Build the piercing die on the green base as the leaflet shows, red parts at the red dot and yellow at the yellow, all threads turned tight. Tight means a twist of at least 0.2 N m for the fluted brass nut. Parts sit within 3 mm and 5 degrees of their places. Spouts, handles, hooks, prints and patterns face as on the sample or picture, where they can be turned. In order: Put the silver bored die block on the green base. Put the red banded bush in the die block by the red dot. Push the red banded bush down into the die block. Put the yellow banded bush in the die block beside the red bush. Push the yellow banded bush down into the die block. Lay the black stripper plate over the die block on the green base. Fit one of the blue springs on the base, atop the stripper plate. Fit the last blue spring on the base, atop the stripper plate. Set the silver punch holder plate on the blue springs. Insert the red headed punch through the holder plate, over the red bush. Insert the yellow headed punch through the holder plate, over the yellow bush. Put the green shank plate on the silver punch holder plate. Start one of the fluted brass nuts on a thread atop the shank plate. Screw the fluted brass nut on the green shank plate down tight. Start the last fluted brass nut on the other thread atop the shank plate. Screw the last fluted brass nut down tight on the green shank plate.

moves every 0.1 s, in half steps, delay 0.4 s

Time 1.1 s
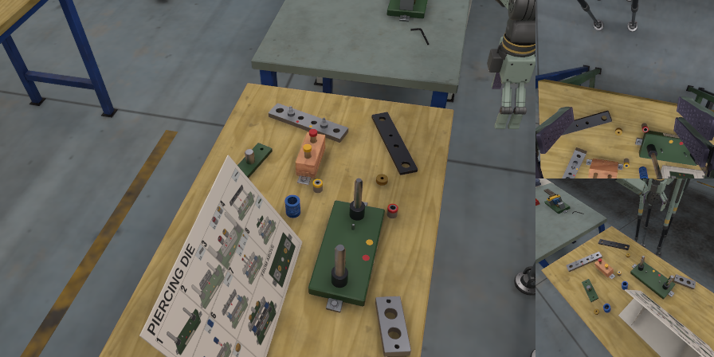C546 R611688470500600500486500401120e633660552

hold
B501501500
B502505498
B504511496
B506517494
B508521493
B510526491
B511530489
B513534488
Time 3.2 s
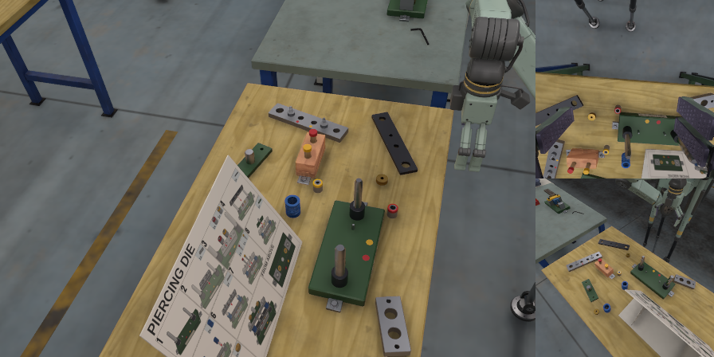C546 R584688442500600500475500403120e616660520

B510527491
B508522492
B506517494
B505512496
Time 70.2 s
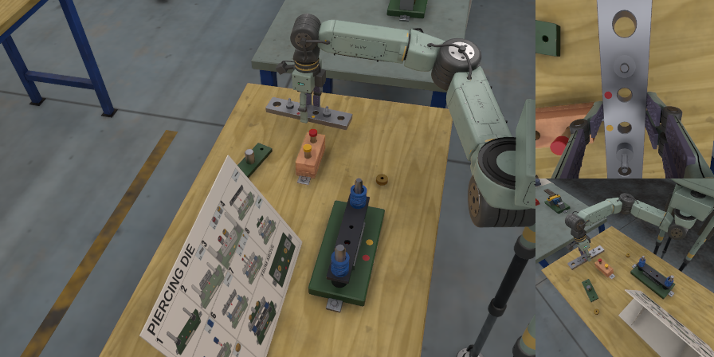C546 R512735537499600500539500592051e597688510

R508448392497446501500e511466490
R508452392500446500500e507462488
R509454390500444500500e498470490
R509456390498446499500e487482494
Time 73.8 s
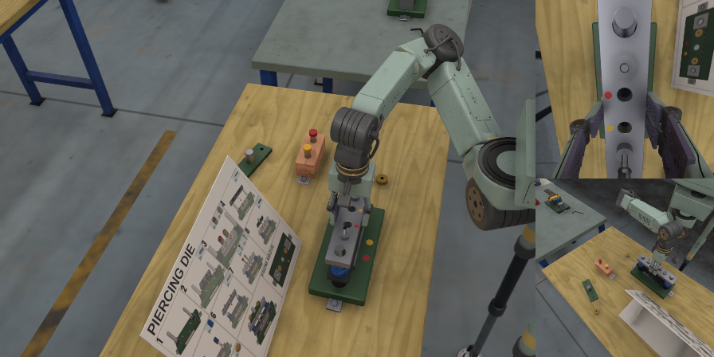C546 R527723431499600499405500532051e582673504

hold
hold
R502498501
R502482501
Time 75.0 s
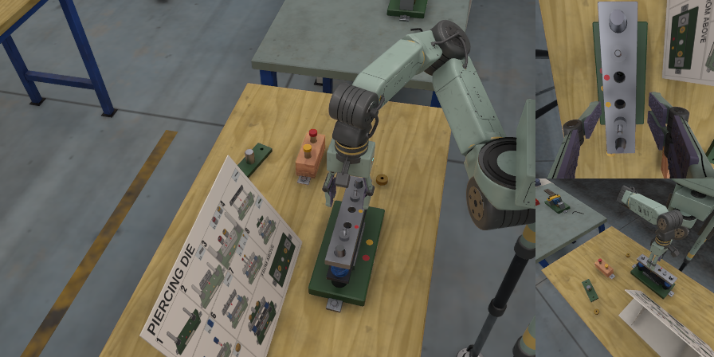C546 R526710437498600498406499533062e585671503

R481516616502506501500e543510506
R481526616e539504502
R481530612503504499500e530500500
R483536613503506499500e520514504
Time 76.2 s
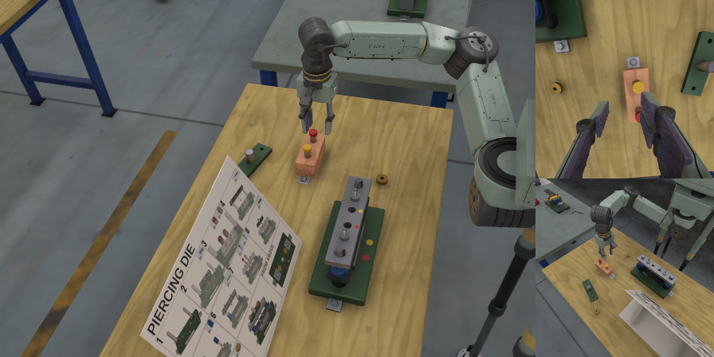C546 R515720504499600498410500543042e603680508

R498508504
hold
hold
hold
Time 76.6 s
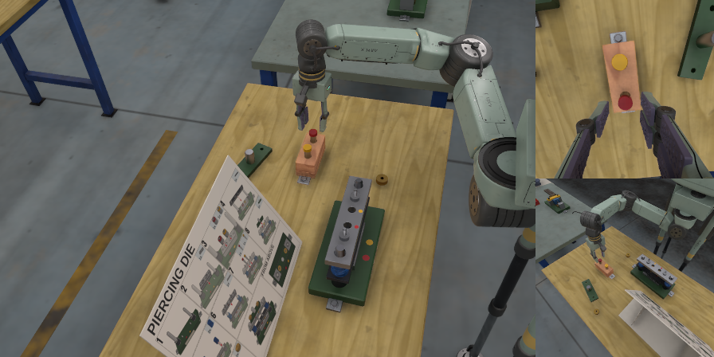C546 R513728515499600498410500544042e602686509

hold
hold
R500502500
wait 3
R499510497
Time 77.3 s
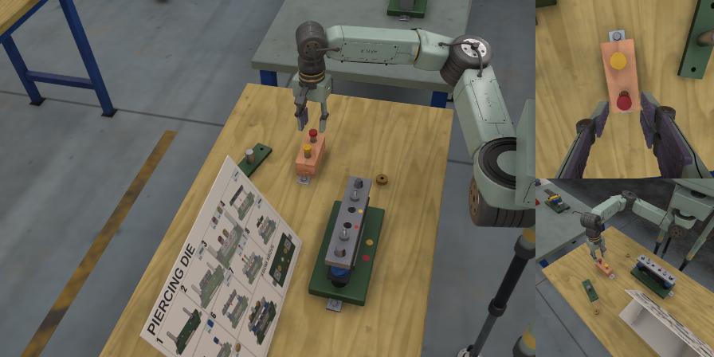C546 R513729515499600499410500544042e602686509

R499520497503500499460
R501524498503500499460
R500518500500502500460
R500512500500502500463
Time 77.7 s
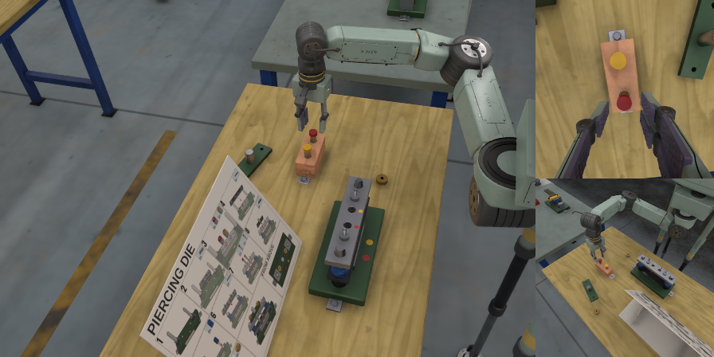C546 R513729515499600499410500544042e602686509

hold
R500500500
hold
hold
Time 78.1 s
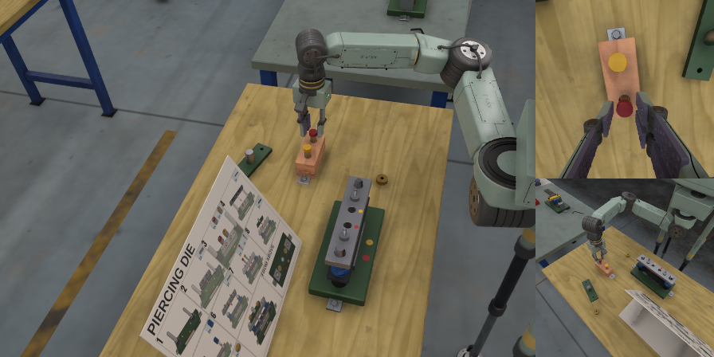C546 R513734515499600500411500545025e602688510

hold
R500480500
R500458500
R500430500
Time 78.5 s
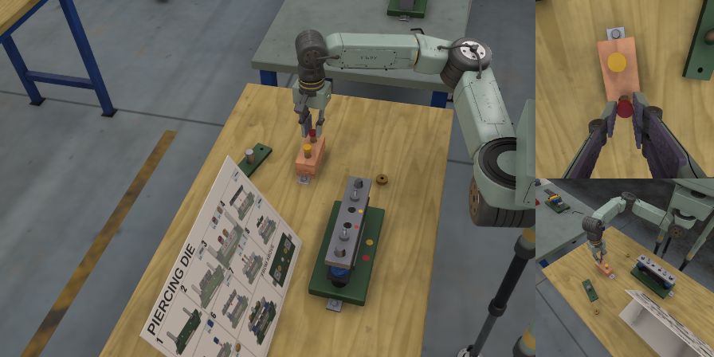C546 R513734515500600500411499545020e602688510

R500414496
R503406477
R506412452
R509428425
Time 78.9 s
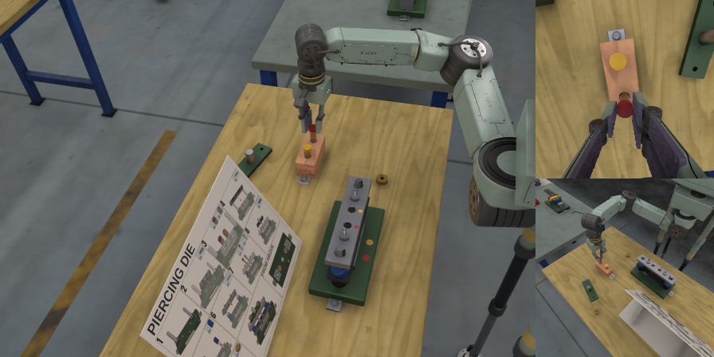C546 R513728515500600500411499545020e602686509

R513438407
R516448395498502499500
R515456391
R514464388498502499500
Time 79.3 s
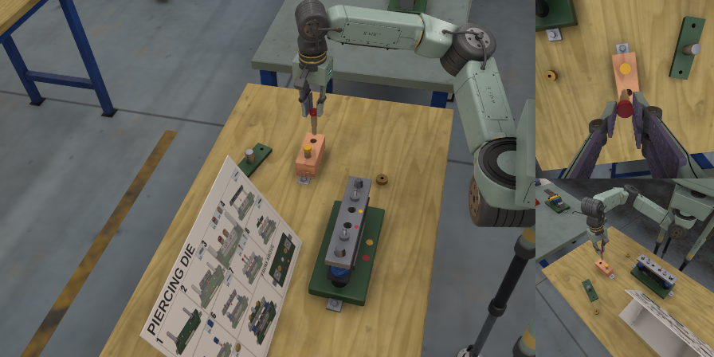C546 R514710508499600501411499545020e601677507

R514468388
R515472386498502499500
R516476385498502499500
R517480383498502499500e465484491
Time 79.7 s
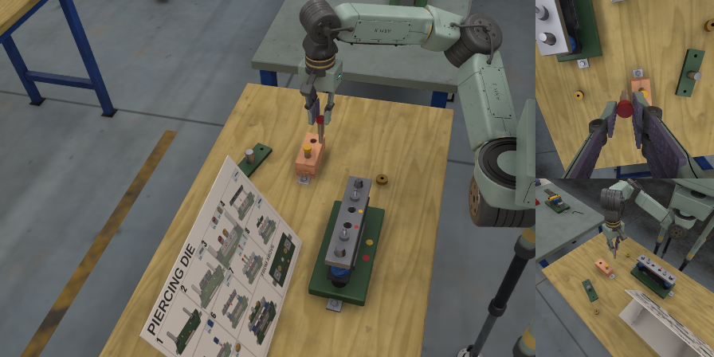C546 R517700487499600501411499546020e601669504

R516482385498502499500e458488490
R514486384e454480484
R514490384498502499500e444486484
R514496388e437492485
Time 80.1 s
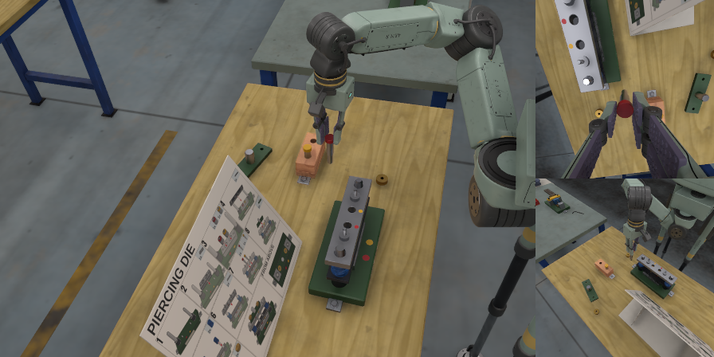C546 R520694463500600501412499547020e599662500

R514504399498502499500e429504488
R511512426e445504491
R506516452e466504494
R503510479
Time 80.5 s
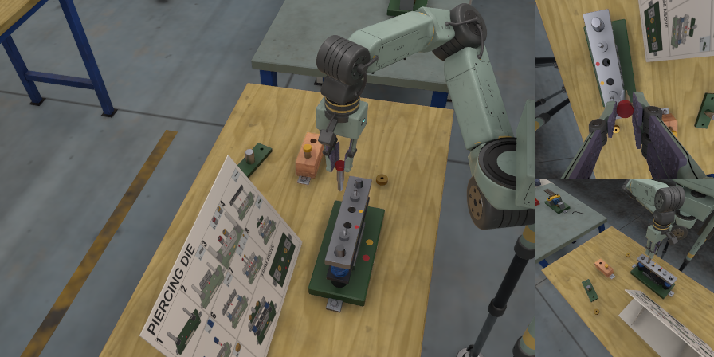C546 R523692439500600501412499548020e589658497

hold
hold
hold
R499516502499500502500
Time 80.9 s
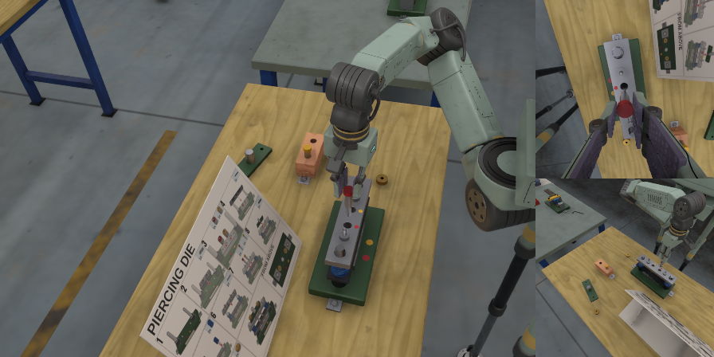C546 R525694426500600500413500549020e578658495

R499530502
R499536502501500503500
R499530502
R502522501
R500518500
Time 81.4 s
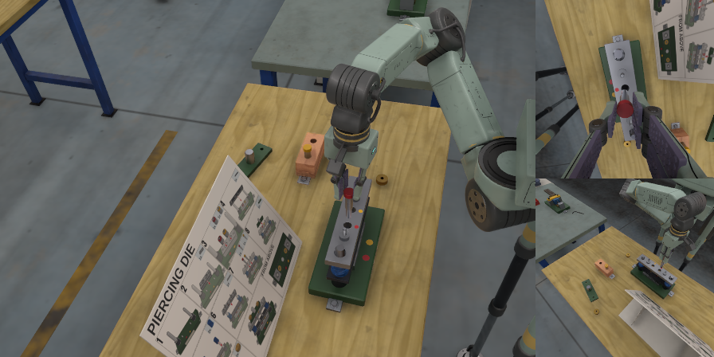C546 R525695426500600500413500549020e578659495

R500520500
R500530500
R500546500
R500558500
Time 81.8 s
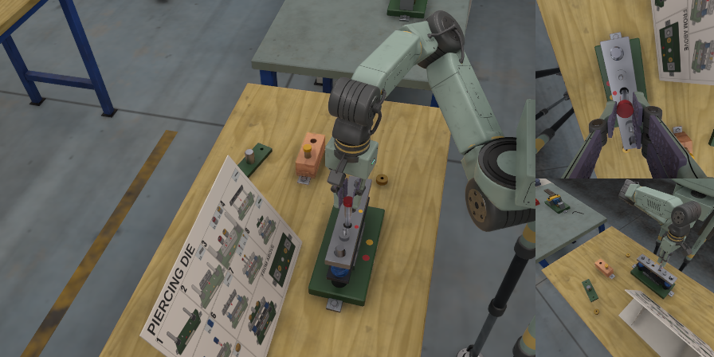C546 R525702426499600500413499549020e578661497

R500556500
R500548500
R500530500
R500520500
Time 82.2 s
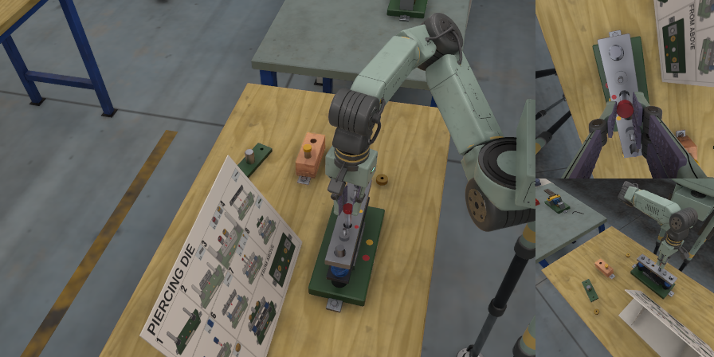C546 R525708426499600500413499549020e578664498

hold
hold
R500504500500500500512
hold
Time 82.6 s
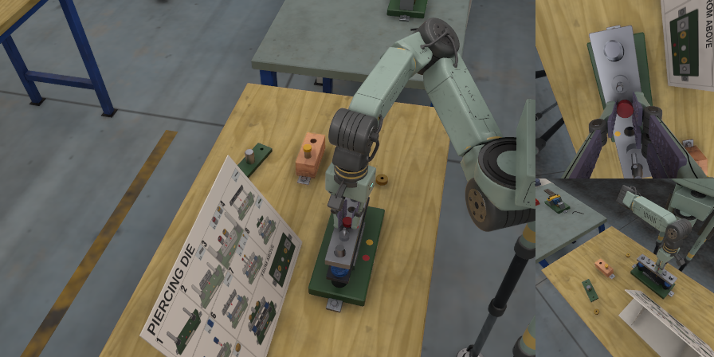C546 R525718426499600500413499549020e577667500

hold
hold
hold
hold
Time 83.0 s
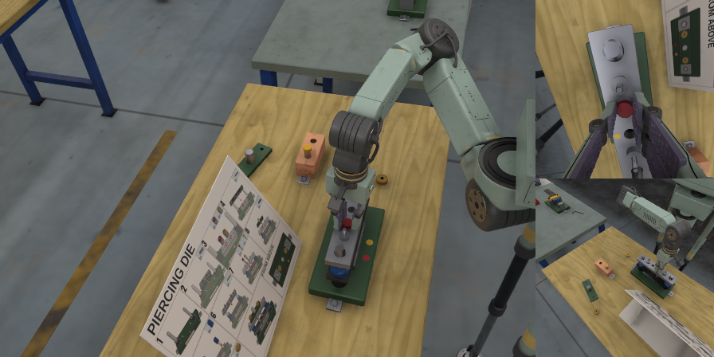C546 R525719426498600500413498549020e577667500

R500498500
R499484502
R499466506
R493454530
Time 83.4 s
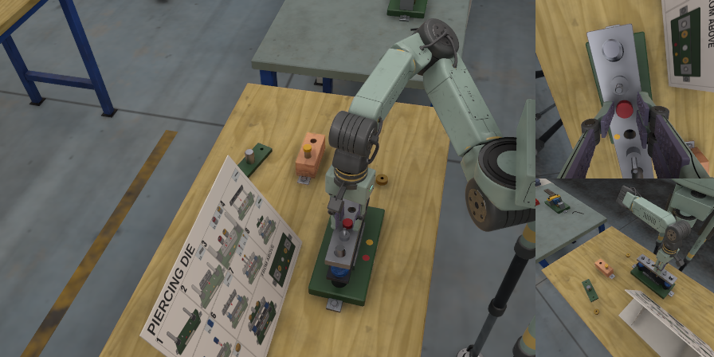C546 R525719426498600500413499549031e577668500

R488454558
R482468586
R478482604
R474498613
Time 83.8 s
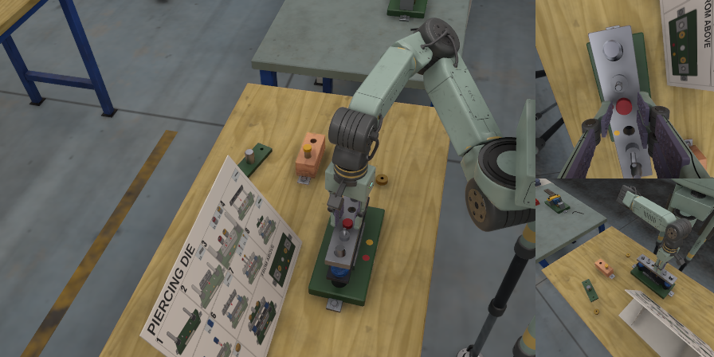C546 R525716426498600500413498549032e578667500

R475508611e540530518
R475518611501500498500e549506508
R475522611e544500504
R475528611
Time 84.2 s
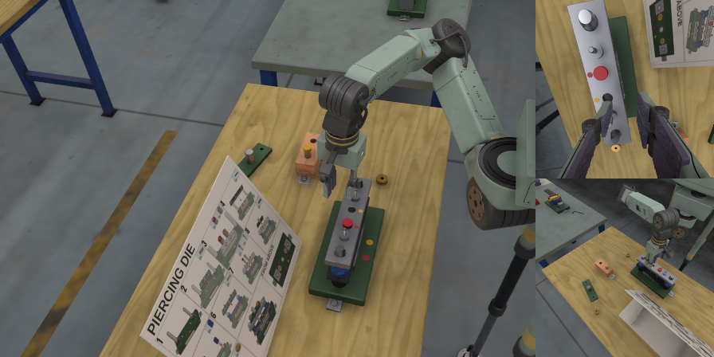C546 R522709442498600500413499549032e585671503

R475534611502500501510
R474540609e521506503
R475544605e517500501
R478546595e509512504
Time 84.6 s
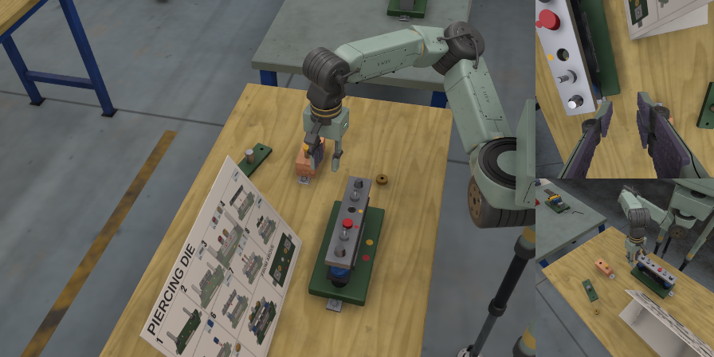C546 R517712465500600499413500549032e594674506

R481550583
R485546559
R490534533
R495518511
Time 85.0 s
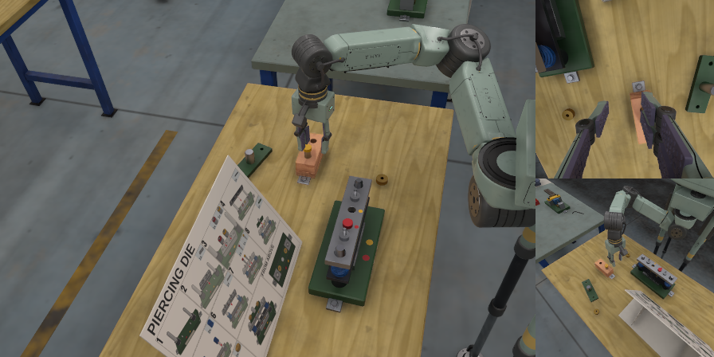C546 R512719488500600499413500549042e598677507

R498506504
hold
hold
R499512497
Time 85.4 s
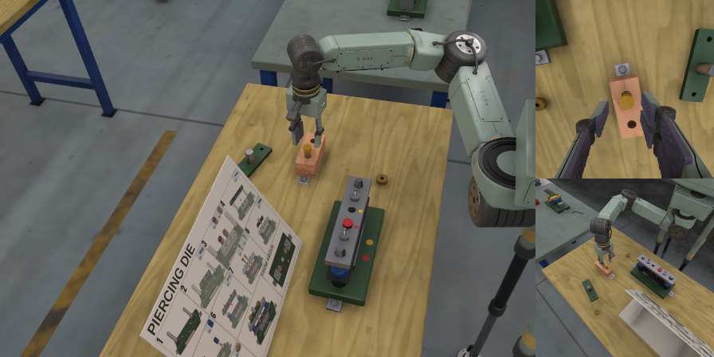C546 R509728501500600499413500549042e598683509

R497522497500500500460
R497524497500498500460
R498520499500498500460
R500512500500500500461
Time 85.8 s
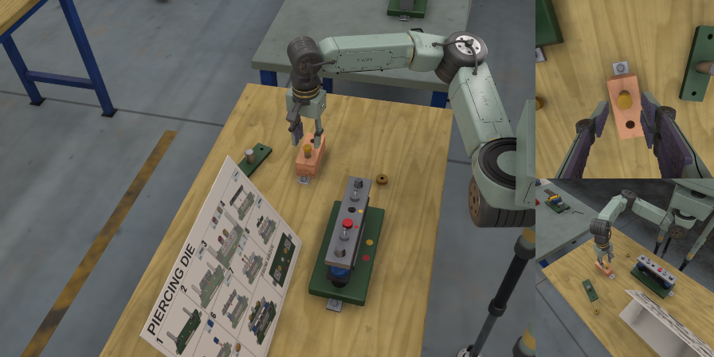C546 R509729501499600500413499549042e598683509

hold
hold
hold
hold
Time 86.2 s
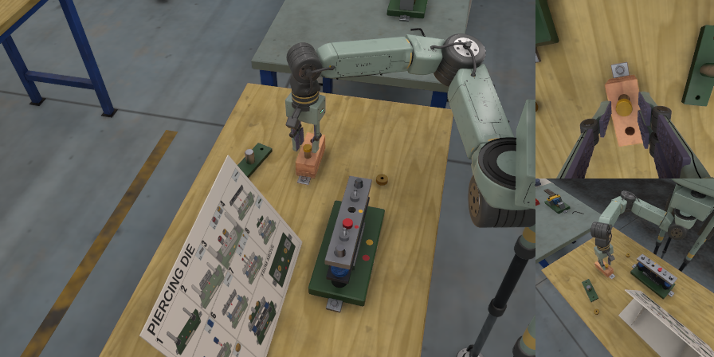C546 R508733501499600500412499548031e598685509

hold
R500482500
R500462500
R500436500
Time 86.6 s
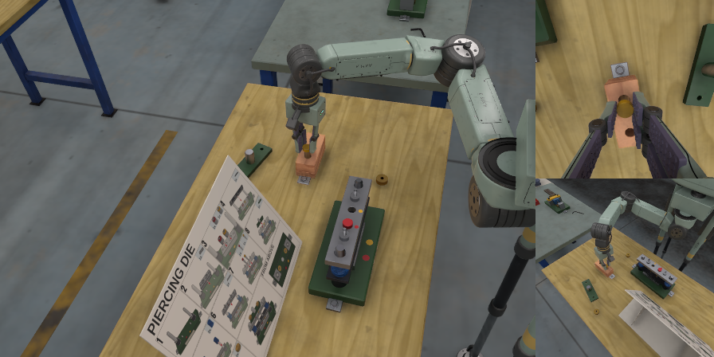C546 R508734501499600500413499548020e598685509

R501416498
R504402486500496500500
R509402474500492500500
R516412450501488498500
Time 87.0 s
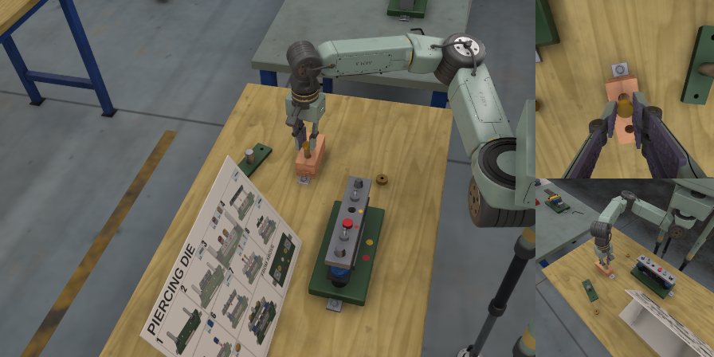C546 R508730501499600500412499548020e598683509

R523424429501486498500
R527442414500484500500
R530450406498484499500
R531462404498484499500
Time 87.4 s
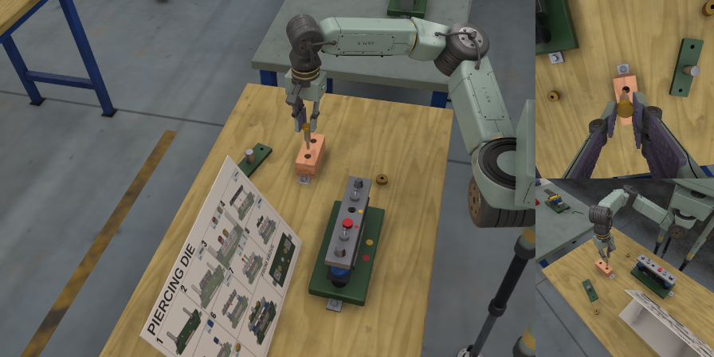C546 R509712498499600500411499546020e597675506

R533470401498484499500
R533476396498484499500
R532480398498486499500
R533486396498484499500
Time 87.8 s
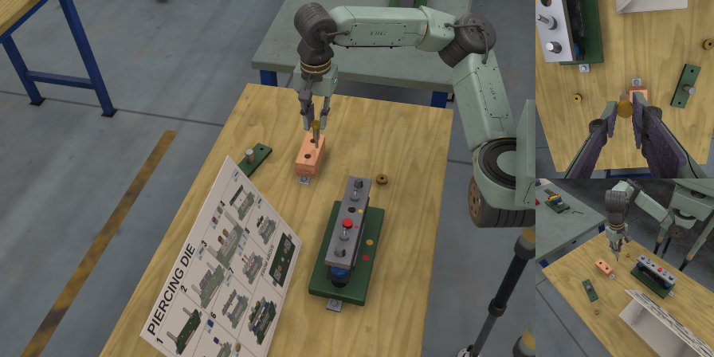C546 R514698482499600500407499536020e598667503

R533492396498484499500
R533500401498484499500e482476486
R527508414498488499500e481480487
R519512438498492499500e472502499
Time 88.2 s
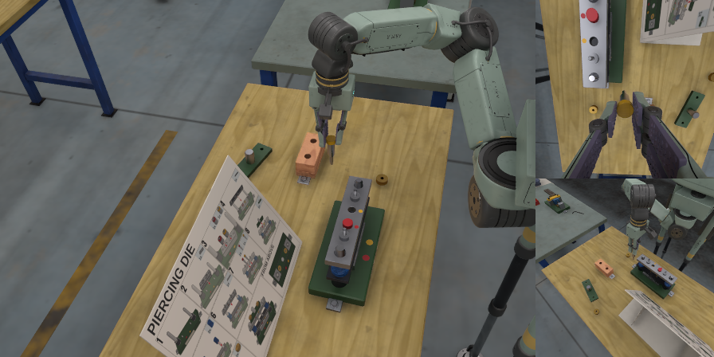C546 R521693461499600501403499526020e597662501

R511514461e465522509
R505510483e476522509
R502504495498500499500
R500500500
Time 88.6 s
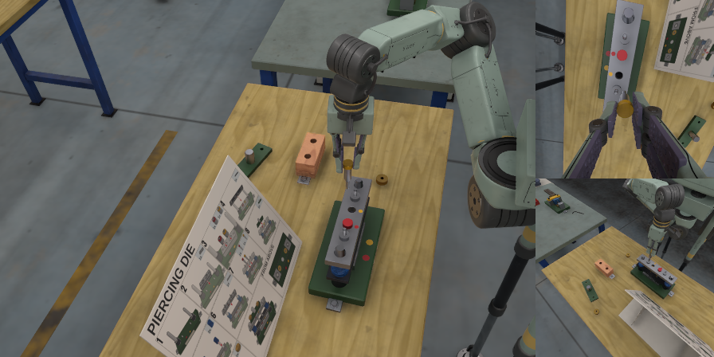C546 R528692441499600501401499515020e593658498

hold
hold
hold
R499516502501500503500
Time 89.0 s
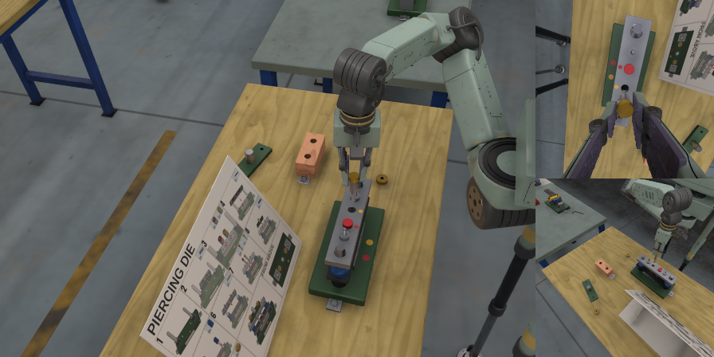C546 R529694436500600500401500514020e589661499

R499530502
R501536503
R502528501499500502500
R500522500
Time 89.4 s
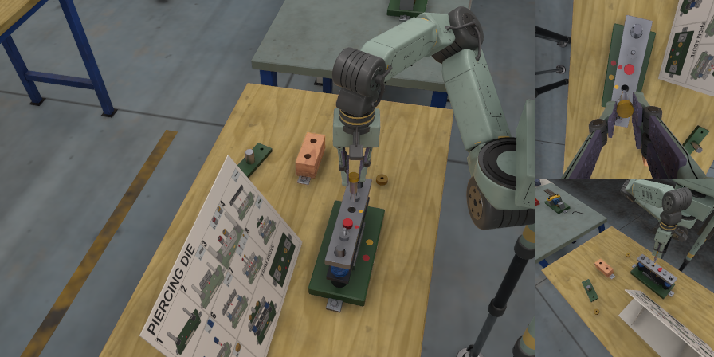C546 R529694436500600499401500514020e589661499

R500518500
R500522500
R500530500
R500546500
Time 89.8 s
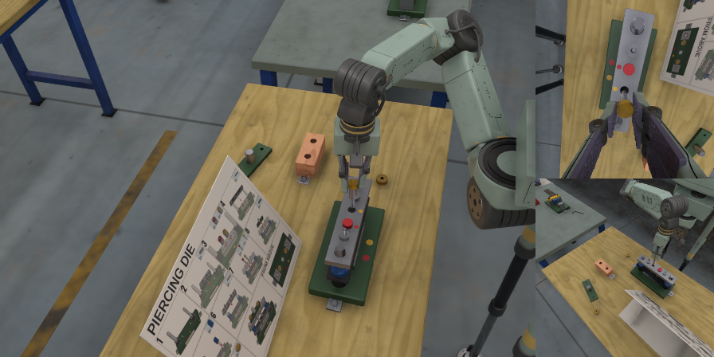C546 R529701436498600500401498514020e589664501

R500558500
R500556500
R500546500
R500532500
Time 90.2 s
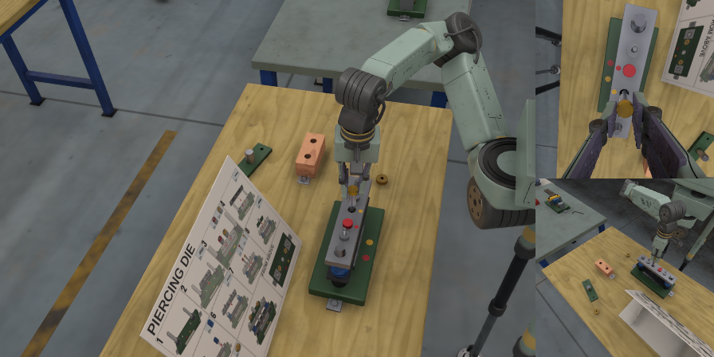C546 R529706436498600500401498514020e589666502

R500520500
R500508500
hold
hold
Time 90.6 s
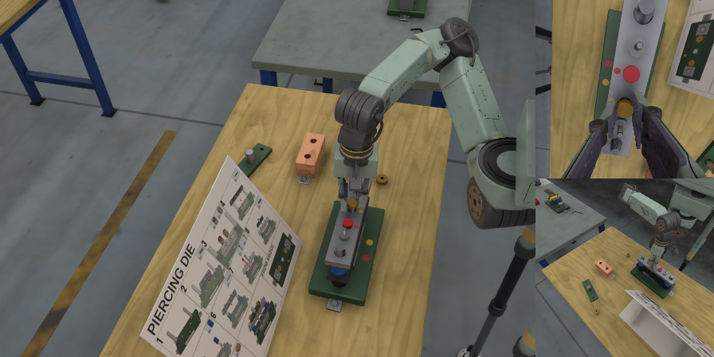C546 R529717436498600500401498513020e589670504

R500502500500500500512
hold
hold
hold
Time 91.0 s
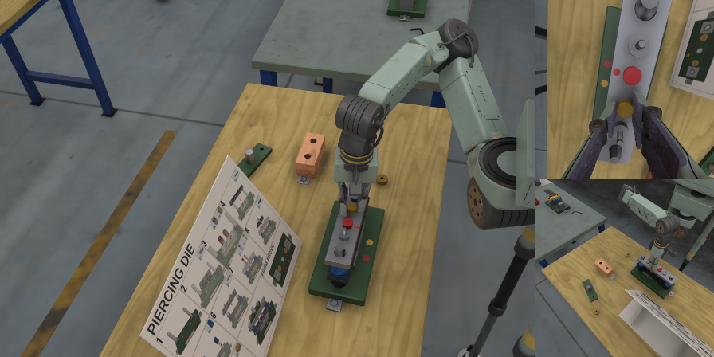C546 R529719436498600500401498514020e589671504

hold
hold
R500492500
R500476500
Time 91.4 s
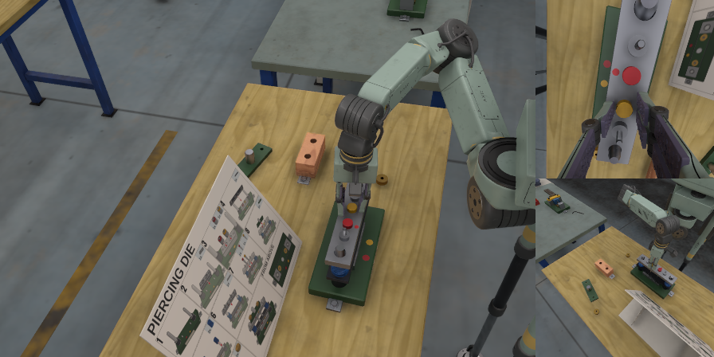C546 R529719436498600500401498514031e589671504

R491458511500502500500
R476446529
R458450551501508498536
R442466571501512498500e499492497
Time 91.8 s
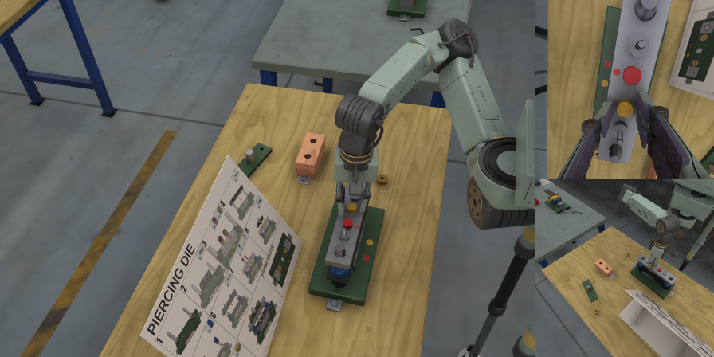C546 R529718436498600500401498514032e589671504

R433486582500514500500e496500500
R430502589500516500500
R431516587500516500500
R430524585502516501500
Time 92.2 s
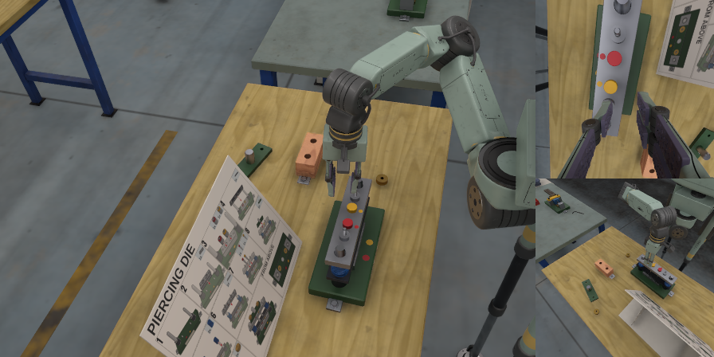C546 R523708444498600500402499517034e589669503

R430530585502516501500
R432536584502516501500
R432540584502516501500
R432544584502516501500
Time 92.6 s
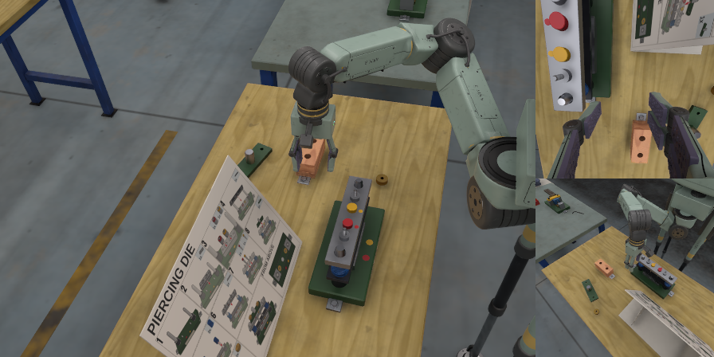C546 R509709462499600499404500528066e587670504

R434546580502516501500
R433550582502516501500
R435550578501516503500
R435554578501516503500
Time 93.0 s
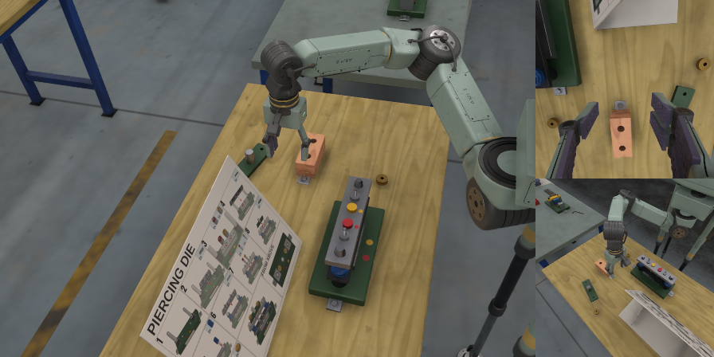C546 R495716479500600499408500539068e581675504

R437556577502516501500
R444554567502514501500
R454548554504510502500
R469540535504506502500
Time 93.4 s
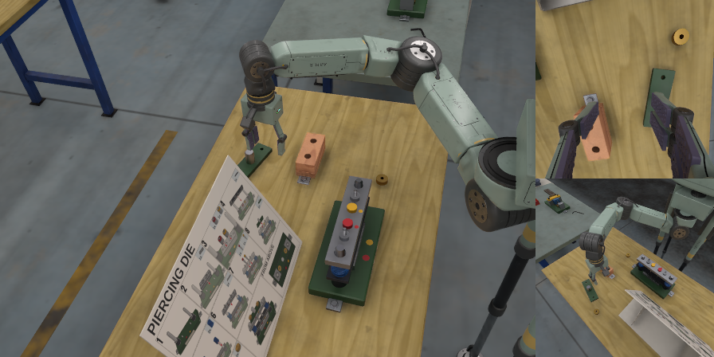C546 R481726496500600499413500549068e572680503

R484526517
R495512507
hold
hold
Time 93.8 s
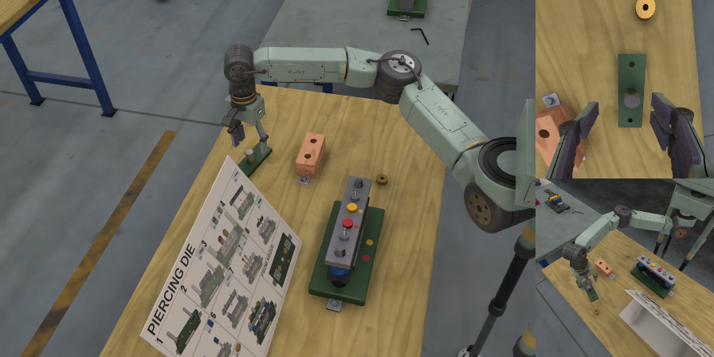C546 R471736508500600499417501556068e561686500

hold
R497512497
R498526495499500502500
R497542497
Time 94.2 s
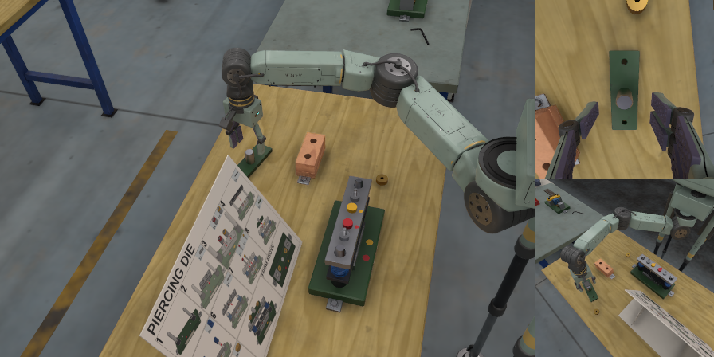C546 R470739510500600500418500557068e559688500

R500548500
R500544500
R500536500500500500460
R500526500500500500460
R500518500500500500460
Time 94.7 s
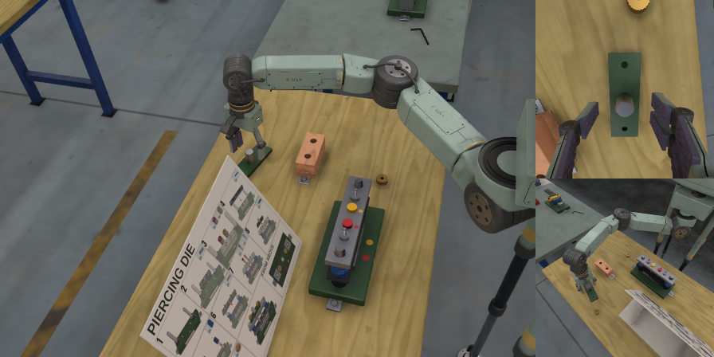C546 R470743509499600500418499557068e560690500

R500510500500500500460
R500502500500500500460
R500500500500500500460
R500500500500500500490
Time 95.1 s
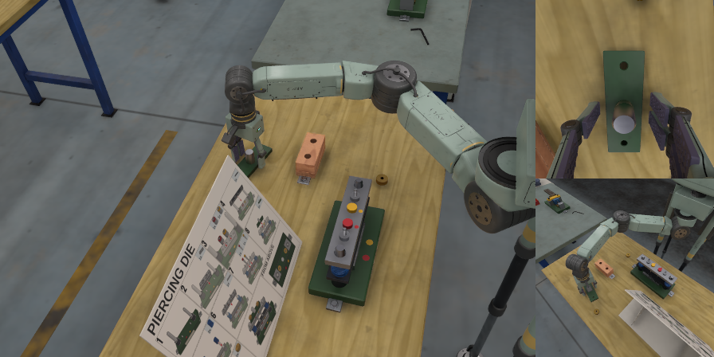C546 R470751509499600500418499557062e560694501

R500498500500500500490
R502486496500500500490
R507468490
R521448472500498500500
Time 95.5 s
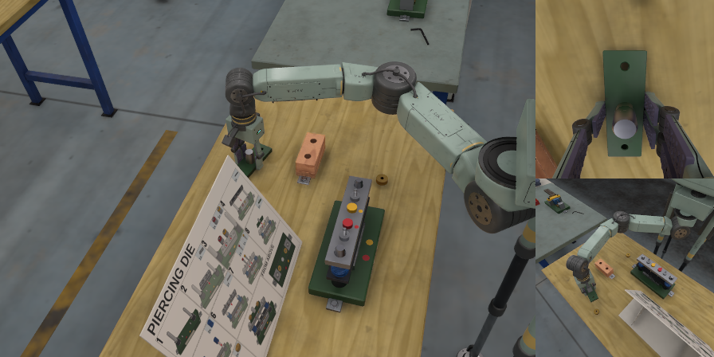C546 R470752509499600500418500557048e560694501

R539438452500496500500
R552432436500492500500
R558434429500492500500
R561436426498490499500
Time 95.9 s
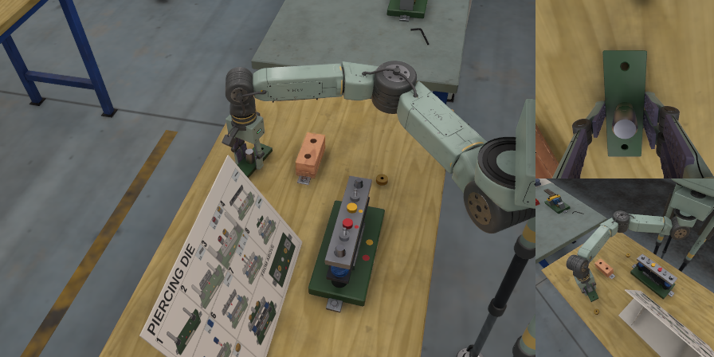C546 R470751508499600500418500557047e561693501

R562442425498490499500
R560442424498490499500
R560442424498492499500
R558444423498492499500
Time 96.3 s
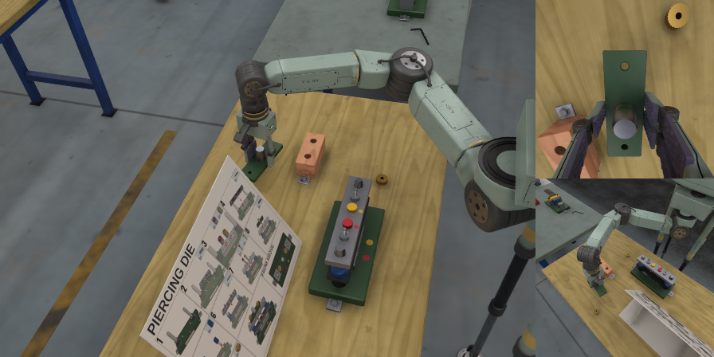C546 R480738497499600500415499553047e570686504

R560444419500490500500
R560444419500490500500
R558446418498490499500
R556448418498490499500
